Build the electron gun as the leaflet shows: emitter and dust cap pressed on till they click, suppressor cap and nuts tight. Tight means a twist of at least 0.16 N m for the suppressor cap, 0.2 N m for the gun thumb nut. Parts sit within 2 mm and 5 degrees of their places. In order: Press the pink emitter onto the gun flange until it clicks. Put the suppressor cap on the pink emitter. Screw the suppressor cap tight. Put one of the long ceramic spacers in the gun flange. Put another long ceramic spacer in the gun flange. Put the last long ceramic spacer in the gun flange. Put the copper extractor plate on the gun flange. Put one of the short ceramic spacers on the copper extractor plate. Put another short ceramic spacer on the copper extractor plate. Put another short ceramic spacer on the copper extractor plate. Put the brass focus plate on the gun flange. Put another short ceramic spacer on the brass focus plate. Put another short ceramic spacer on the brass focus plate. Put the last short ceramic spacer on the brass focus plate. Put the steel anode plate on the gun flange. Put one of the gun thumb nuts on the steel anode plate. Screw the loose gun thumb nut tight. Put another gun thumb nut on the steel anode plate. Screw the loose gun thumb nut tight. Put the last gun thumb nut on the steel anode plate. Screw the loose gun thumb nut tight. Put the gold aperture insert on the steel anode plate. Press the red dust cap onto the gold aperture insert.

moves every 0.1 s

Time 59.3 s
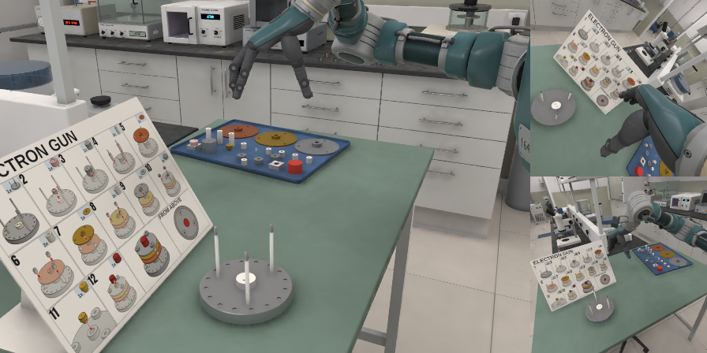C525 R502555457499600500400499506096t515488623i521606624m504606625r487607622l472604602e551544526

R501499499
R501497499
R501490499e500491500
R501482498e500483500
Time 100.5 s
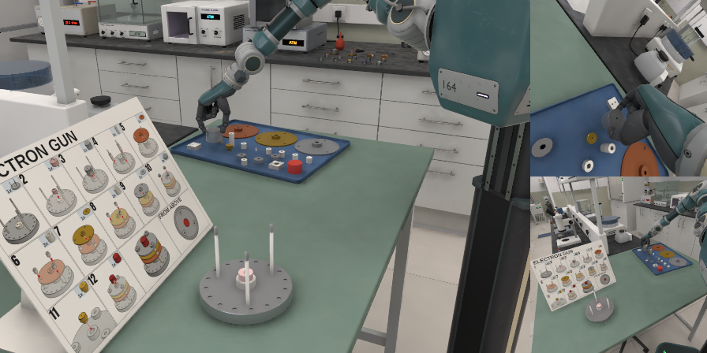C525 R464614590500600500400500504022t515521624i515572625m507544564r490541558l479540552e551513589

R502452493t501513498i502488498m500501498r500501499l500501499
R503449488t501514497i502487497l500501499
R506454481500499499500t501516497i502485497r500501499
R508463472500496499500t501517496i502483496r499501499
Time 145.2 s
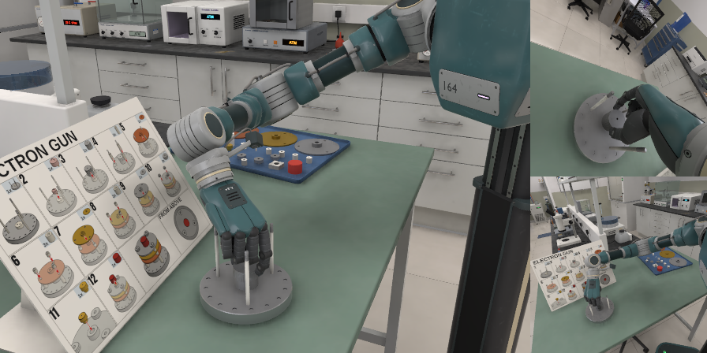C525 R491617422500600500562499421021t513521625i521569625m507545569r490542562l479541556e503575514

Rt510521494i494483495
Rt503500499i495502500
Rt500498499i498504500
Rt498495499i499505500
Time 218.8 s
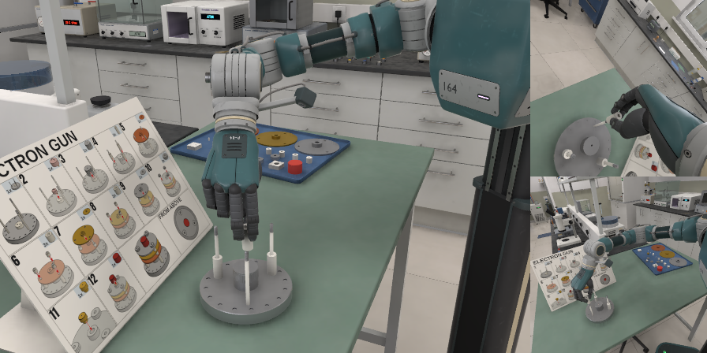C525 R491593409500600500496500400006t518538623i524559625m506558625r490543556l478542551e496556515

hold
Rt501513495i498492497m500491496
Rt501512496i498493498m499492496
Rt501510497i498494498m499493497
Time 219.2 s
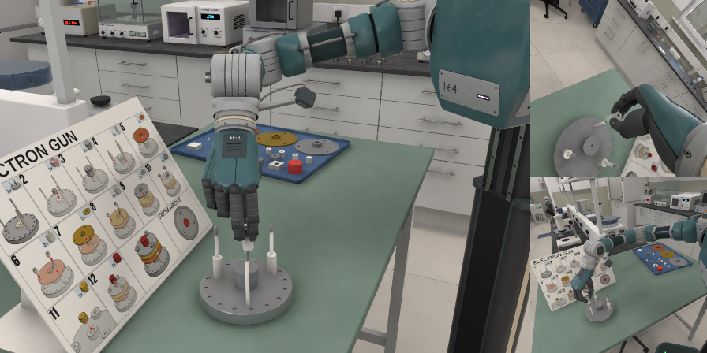C525 R491593409500600500496500400006t518538624i524559626m506557626r490543556l478542551e496556515

Rt500509497
Rt500508497i499495498m500495497
Rm501496498
R501500501497500502500t500508497
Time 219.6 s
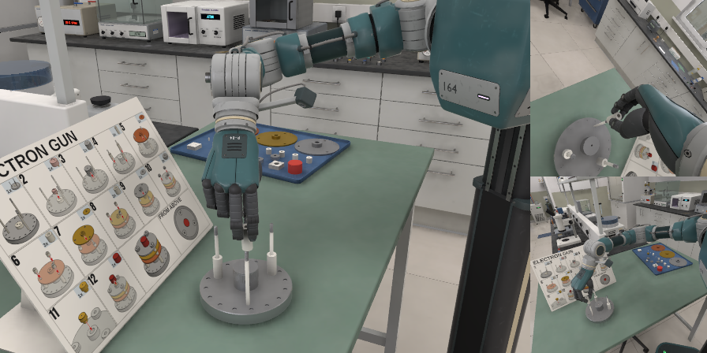C525 R491593409500600500496500400006t519537624i524559625m505557625r490543556l478542551e496556515

R501500502494500504500t500511496i499494498m500495498
R502502503495500503500t501516494i498492497m500492496
R502503501t501517494m499491496
R502504499499500501500t501517493i498491497
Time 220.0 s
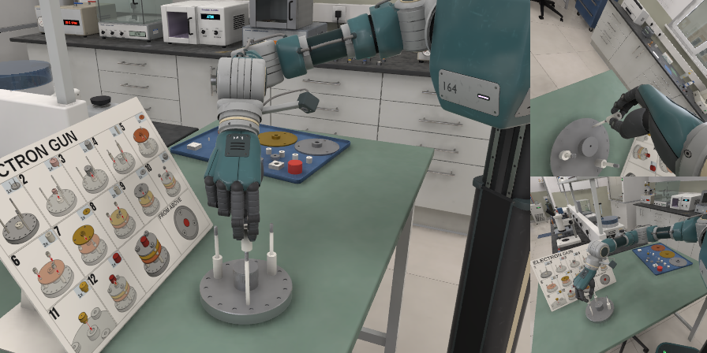C525 R491594410497600494496494400005t519538623i525559625m506557625r490543556l478542551e497557519

R501505499
R501505500
R501505500t498514495m501491496
Rt497511496i497492497m501493496
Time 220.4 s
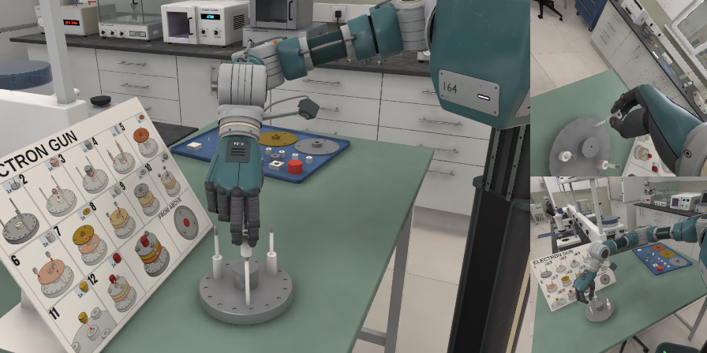C525 R491596410496600493496493400004t520539623i525559625m505557625r490543556l478542551e497559519

Rt497508497i497493498m501494497
Rt497508497i498494498
Rm500495498
R502501500t499511496
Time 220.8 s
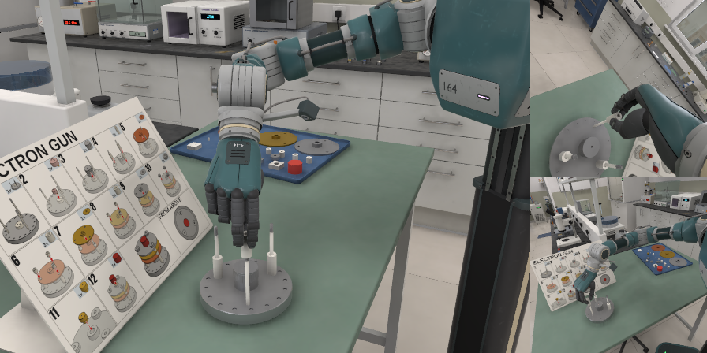C525 R491596410496600493496493400006t518537624i524559625m506557625r490543556l478542551e497559519

R502510500m500494497e501502501
R501521500e502506501
R501528500t501512496m500493497
R502532500i498494498
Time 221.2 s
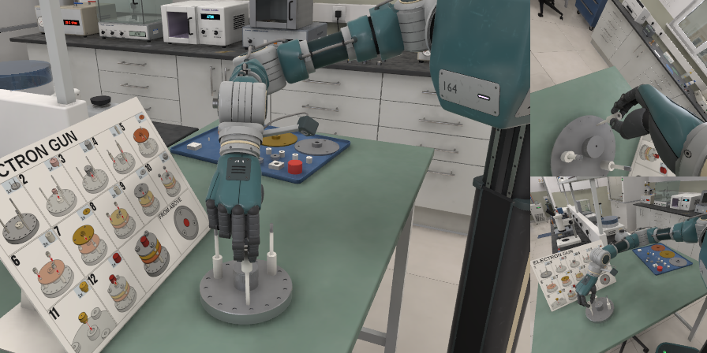C525 R491604410496600493496493400006t517537623i524559625m506558625r490543556l478542551e498562519

R502532500t501513496m500492497
R501529500i498493498
R502522500t501514495i498492498m500491496
R502514500t501513495m500492496
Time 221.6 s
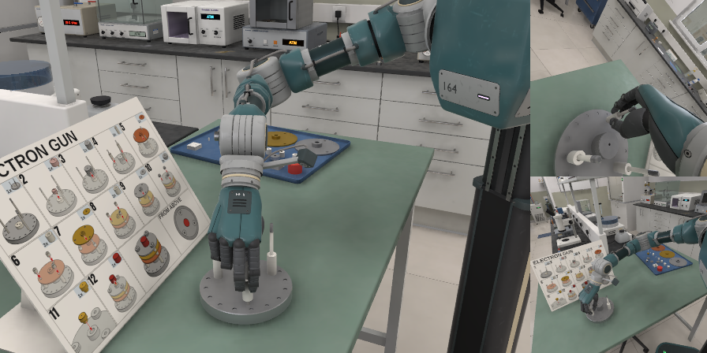C525 R491616410496600493496493400006t518538624i524559626m506558626r490543556l478542551e500567519

Rt501511496i498493497
R501501500t500509497i499494498m500494497
Rt500507497i499495498
Rt500506498m500495498
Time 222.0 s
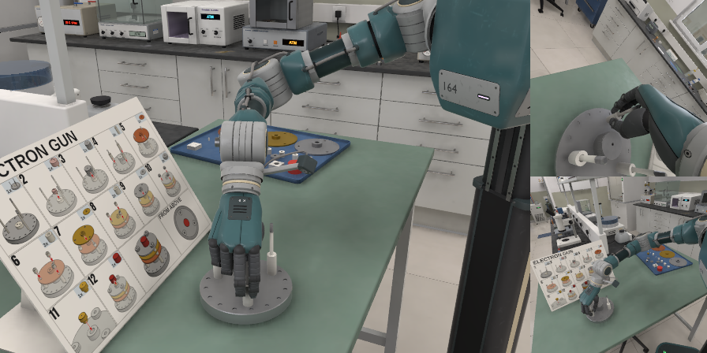C525 R491618410496600493496493400006t518538624i525560626m506558626r490543556l478542551e500568519

Rt500505498i499496499m500496498
Rt500502500i500499500m500499500
R502499500t500500501i500501500m500501500
Rt500499500i500501500m500501500
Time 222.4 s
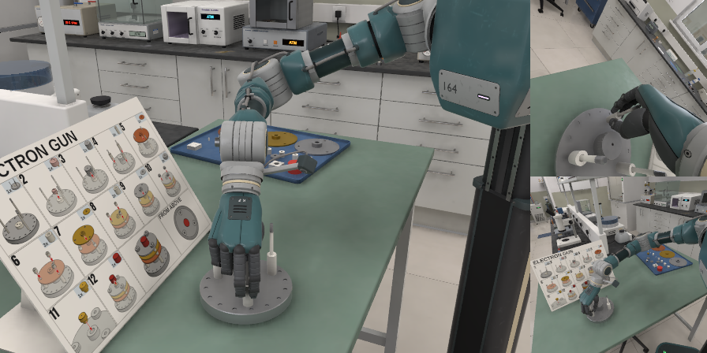C525 R491618410496600493496493400008t518536624i525560626m506559626r490543556l478542551e500568519

Rt500498500i500502500m500501500
Rt500497499i500502499m500502499
Rt500494500i499506500m500506499r500499502l500499501
Rt498493500i499505500m500508499l500500503
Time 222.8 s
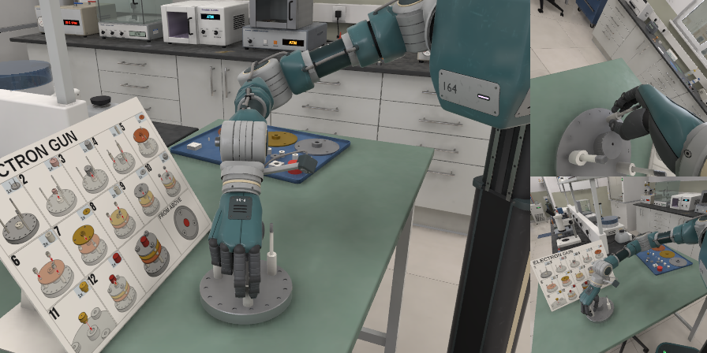C525 R491618410496600493496493400014t518534624i525563625m506562625r490543556l478542551e500568519

R501499499m500506500r500499505l501498505
Rt498497500m500502500r500499504l500499503
R501496500t498498501m500499500r500499507l501498505
R501488500t498498501
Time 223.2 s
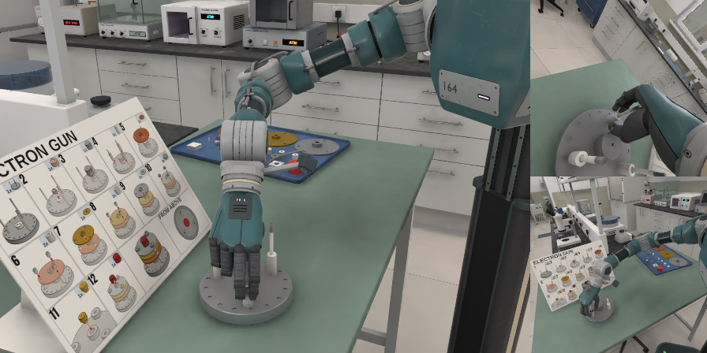C525 R491617410496600493496493400024t516529624i524567626m506567625r490541561l478540556e500568519

R501477500t498498501r500499504l501499503
R502465499t499499500r500500502l500500502
R502459499i500499500l500500501
R502460499e493479498
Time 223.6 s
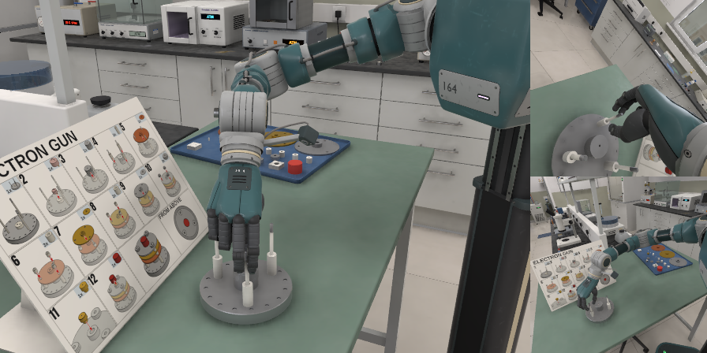C525 R491604410496600493496493400025t515527625i524567626m506566625r490540566l479539560e498562519

R501466500
R501476500
R502485499
R502493499
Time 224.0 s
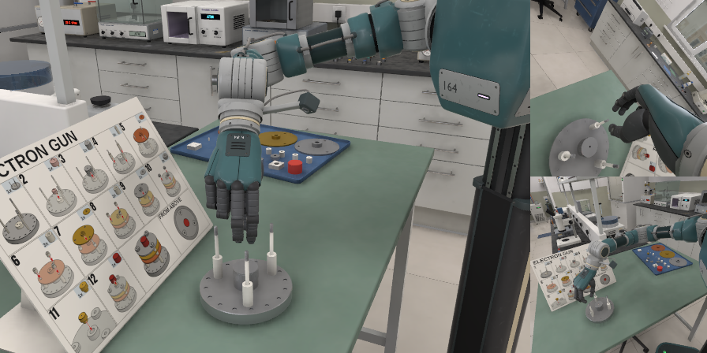C525 R491593410496600493496493400025t515527625i524566626m506566625r490540566l479539560e496557519

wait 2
Ri500501500
Rt500495501i499508502m500495497
Rt500482502i497522502m499483483
Rt500469500i495532500m499480467
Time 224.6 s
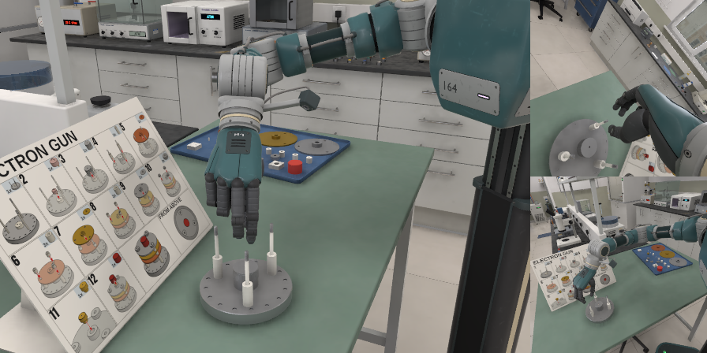C525 R491592410496600493496493400031t515521626i523575628m506560620r490540566l479539560e496556519

Rt501467497i493531496m500483458
Ri494519496m501494467
Rt500488497i496508497m501498485
Rm501499494
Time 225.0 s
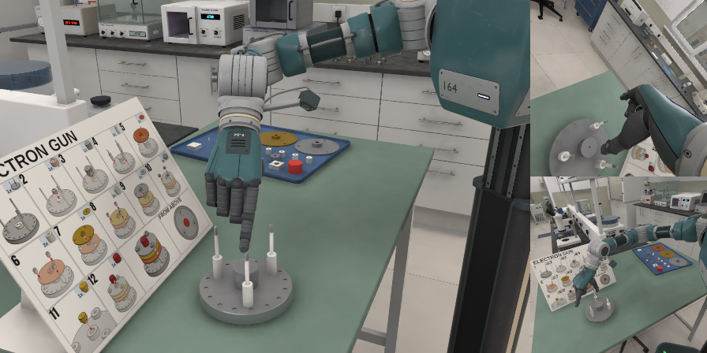C525 R491592410496600493496493400070t515490623i516604624m506544577r490540566l479539560e496556519

Rt500498500m500500497
hold
R501499502t500512502i500489502
R501499507500503500500t500517501i500483500
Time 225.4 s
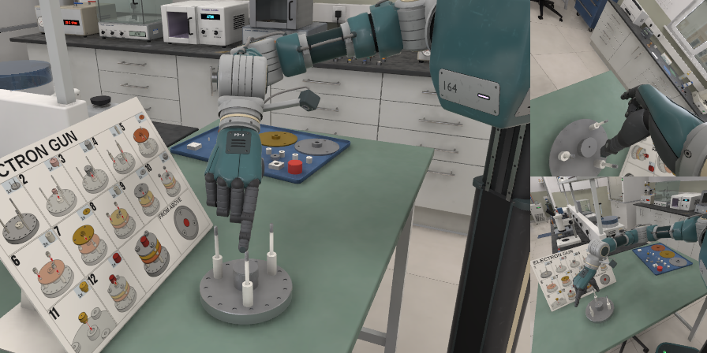C525 R491592410496600493496493400070t515489623i515604624m506544574r490540566l479539560e496556519

R501499511500505500500t500512501i500484497
R501500513500505500500t500507498i500488490
R500500521501509500500t500507493i500489483
R499500533501514500500t501512485i501489486
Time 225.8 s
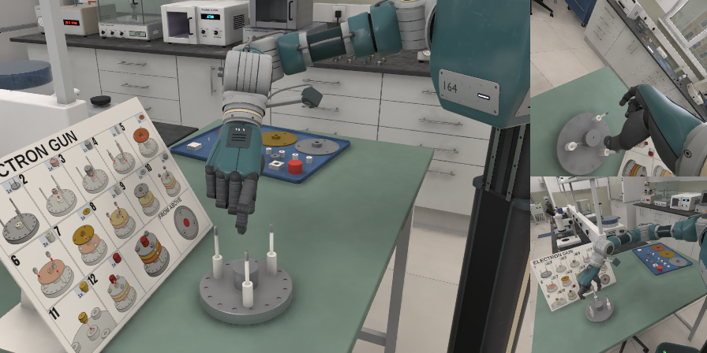C525 R491592417496600494486493401043t515505623i515582615m506544574r490540566l479539560e497556526

R499499542501517500500t500511484i501491492
R499500546501519499500t501509488i501497498
R499500545501519499500t500504495i500497500
R499500544501519500500t500503498i500498500e514492540
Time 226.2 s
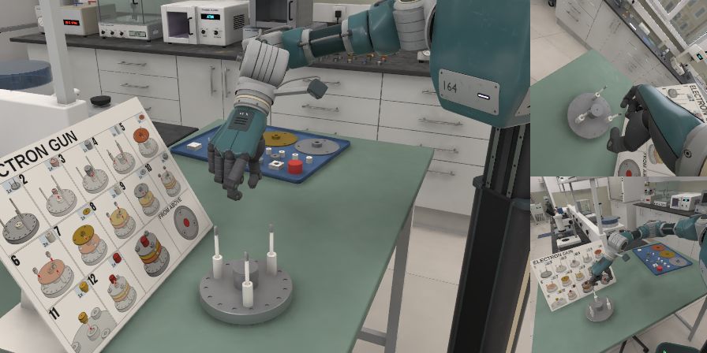C525 R490592437495600496459494409027t516518607i516574607m506544574r490540566l479539560e502556543

R499500545501519500500
R499500545501519499500t500509498i501492497m500500498r500500498l500500498
R499500545501519499500t500501500i500499500m500499500r499500500l501500500
R499500545501518500500t501507499i501494498m500500498r500500499l500500499
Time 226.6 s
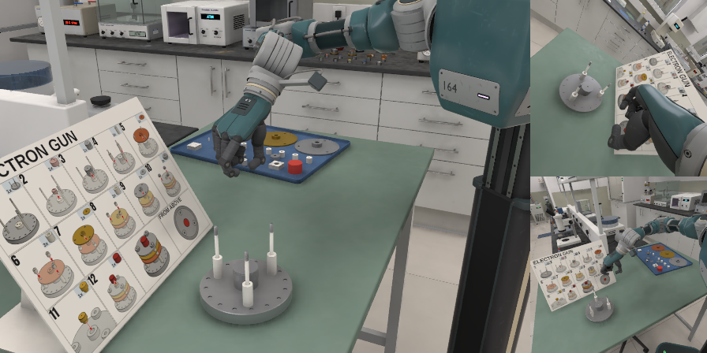C525 R489592457495600497434495425018t516523605i517568606m506544573r490540565l479539559e510552560

R499499545501518500500t500498501i499504502m500500501r500500501l500500501
R499499545501519499500t500499501r500500501
R498500545501519499500t500497501
R498500545501519500500
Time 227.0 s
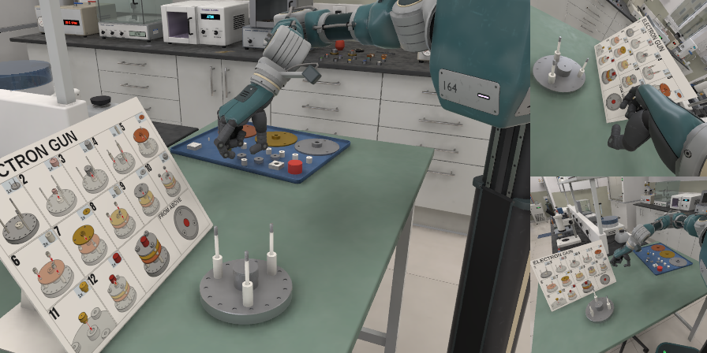C525 R488592477495600499416495446021t516522607i517572608m506544574r490540566l478539559e521546574

R499499545500519500500
R499499545500519499500
R498499545501519499500
R498500545501519500500
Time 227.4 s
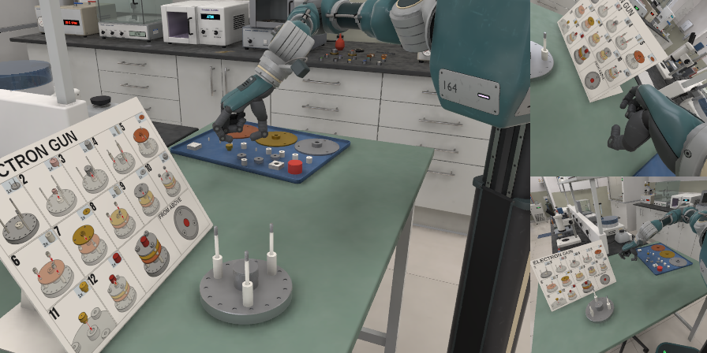C525 R487592498496600501404496473022t516521607i517572608m506544574r490540566l478539560e534537584

R498500545500519500500
R499500545500519499500
R499499545501519499500
R498499545500519500500e529484509
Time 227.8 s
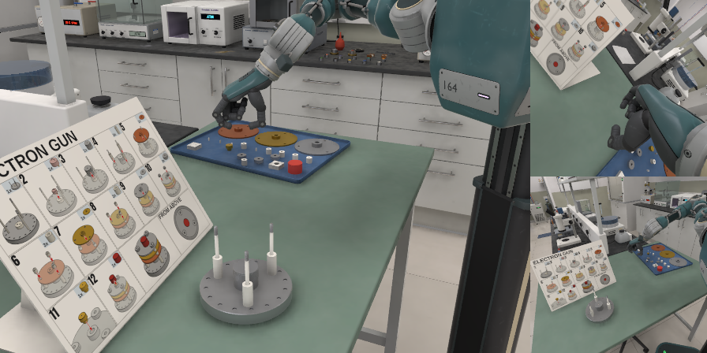C525 R486592518497600502400497502022t516521607i517572608m506544574r490540566l478539560e547527591

R498499545500519500500
R498499545500519500500
R499500545500519499500
R498499545500519499500
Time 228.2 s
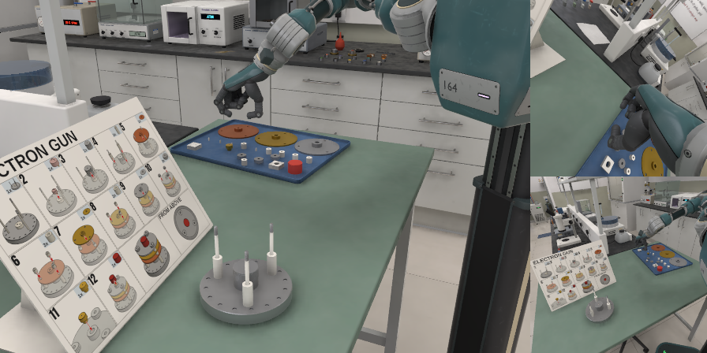C525 R485592538498600501405498531022t516521607i517572608m506544574r490540566l478539560e559521593

R498499546501519500500
R498499546501519500500
R498499545500519500500
R498499545500519500500e512497501
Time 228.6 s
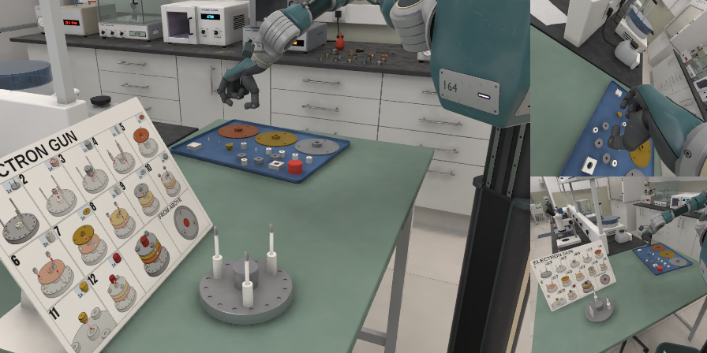C525 R484592559499600502418498557022t516521607i517572608m506544574r490540566l478539560e566516594

R498499545500519500500
R498499545500519500500
R498500545500519500500
R498500545500519500500
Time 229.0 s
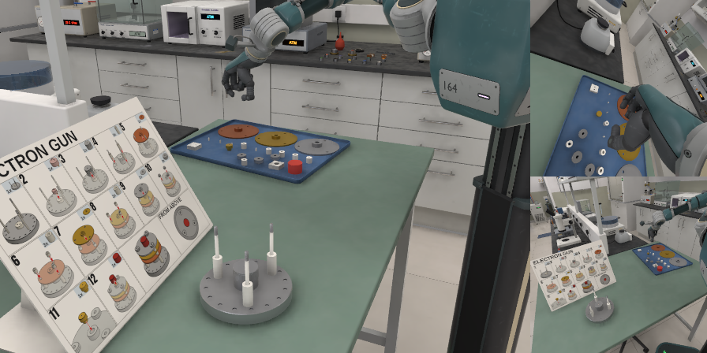C525 R483592579500600501438499578022t516521607i517572608m506544574r490540566l478539560e569515594

R498499544500519500500
R498499542500519500500
R498500537500519500500
R498501531500519500500
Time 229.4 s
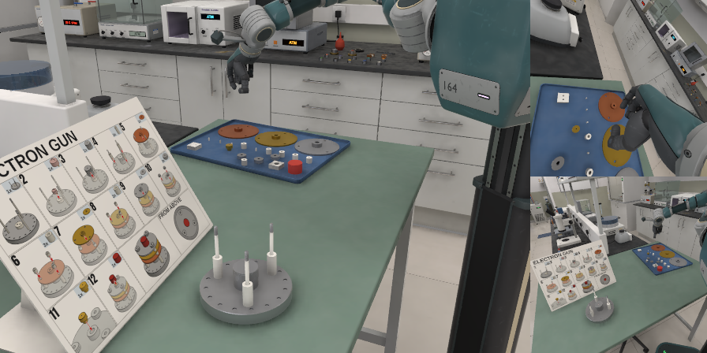C525 R482592598500600500463500593022t516521607i517572608m506544574r490540566l478539560e568516594

R499502526500519500500
R499503521500519500500
R499504523501517500500
R499508528501514500500
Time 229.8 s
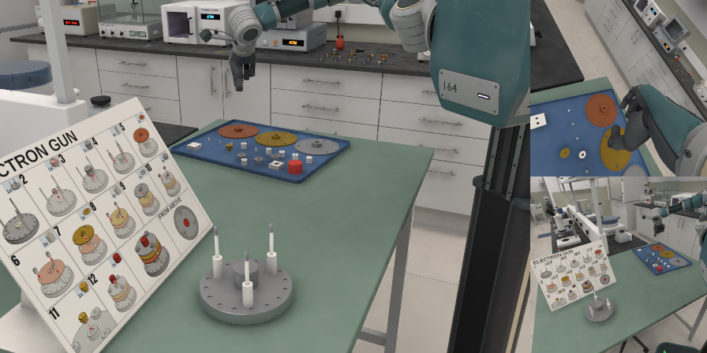C525 R481594609500600500490500599022t516521607i517572608m506544574r490540566l478539560e563518594

R499517533500509500500
R499529536500504501500
R500528528
R500513512
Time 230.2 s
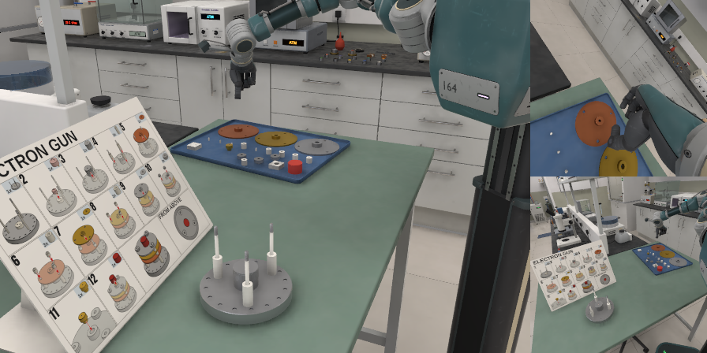C525 R480605623500600499499501600022t516521607i517572608m506544574r490540566l478539560e558521593

hold
hold
R502499499
R501512501
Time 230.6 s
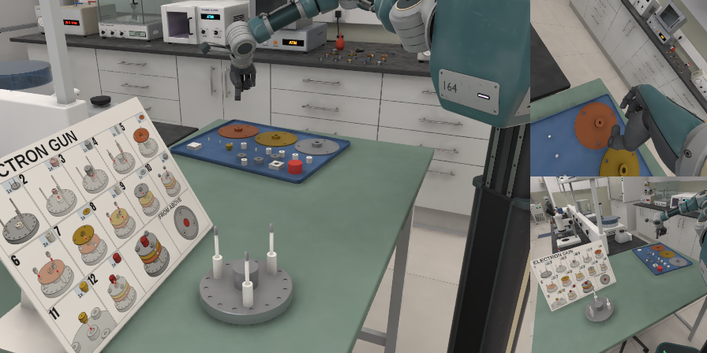C525 R480605624500600500498500600022t516521607i517572608m506544574r490540566l478539560e558521593

R500533502
R500540502
R501532500
R501518499
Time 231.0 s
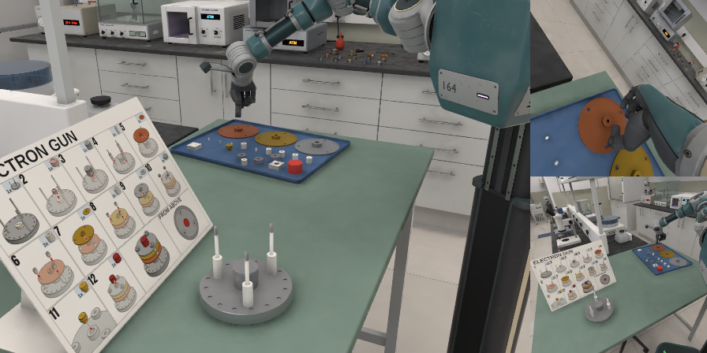C525 R480619625500600500498500600022t516521607i517572608m506544574r490540566l478539560e552526592

R502506499
hold
R501499499
hold
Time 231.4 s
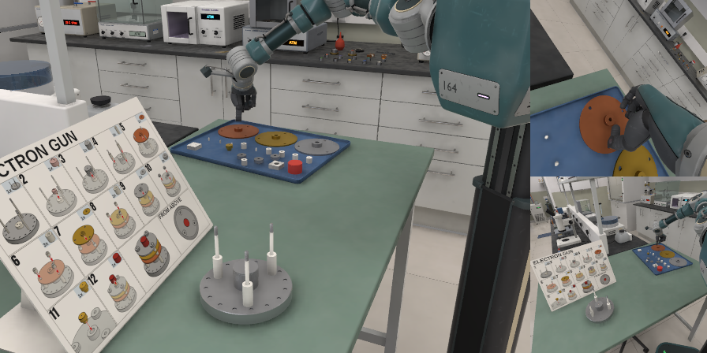C525 R480621625500600500498500600022t516521607i517572608m506544574r490540566l478539560e551526592

hold
hold
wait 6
R501506499
R501514499
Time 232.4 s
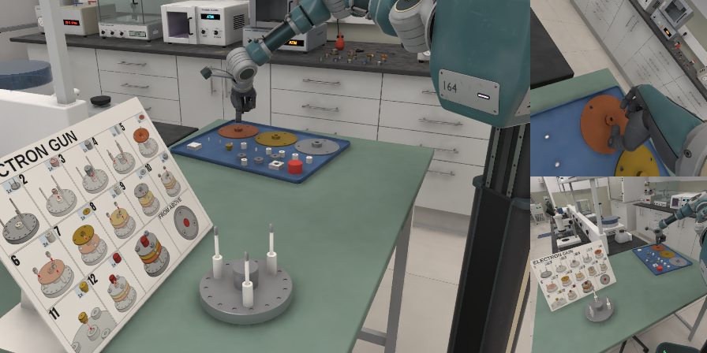C525 R480623625500600500498500600022t516521607i517572608m506544574r490540566l478539560e550527592

R501518499
R501518499
R501516499
R501513499
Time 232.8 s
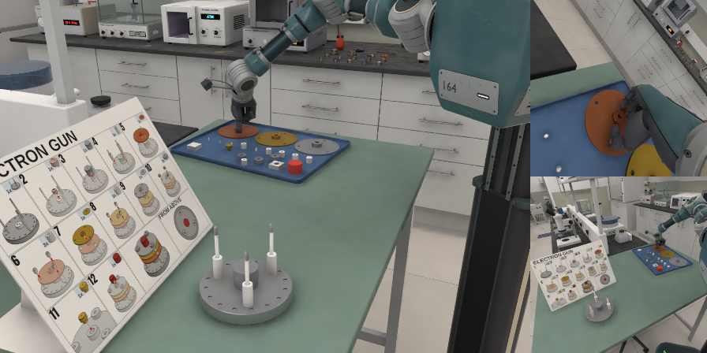C525 R480631625500600500498500600022t516521607i517572608m506544574r490540566l478539560e547530590

R501508499
hold
hold
Rt501505500i501496501
